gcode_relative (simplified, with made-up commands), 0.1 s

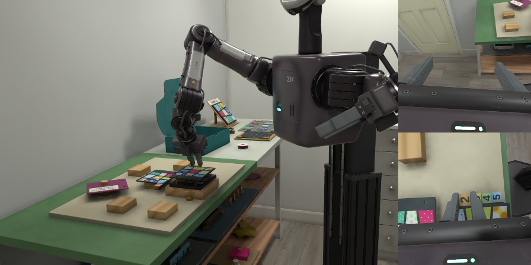R 374 -222 89, -32 -39 -86, -77 64 0, 19. L 319 501 332, 76 -42 -49, -58 -78 -23, 110. Base. Camera 738 1137 491, -26 -94 -20, -96 28 -5

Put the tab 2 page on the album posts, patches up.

T1 G91 G1 X-0.2 Y-0.8 Z-2.2 A0.0 B0.0 C0.0 S0.0
